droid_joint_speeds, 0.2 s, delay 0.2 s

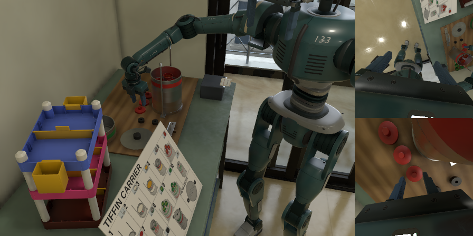R joints 49 71 -70 64 -98 77 -25, 374 -594 63, -18 -6 -98, -30 96 -1, 46. L joints 153 10 -111 77 -29 100 -120, 352 17 587, 0 0 -100, 0 -100 0, 110. Torso joints 499. Base. Camera 1080 488 916, -53 -61 -60, -75 66 -1

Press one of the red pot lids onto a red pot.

[-0.03, -0.05, -0.01, -0.07, 0.00, -0.05, -0.02, 0.77, 0.00, -0.01, 0.00, -0.01, 0.00, 0.00, 0.00, 0.00, 0.000, 0.000, 0.000, 0.00]
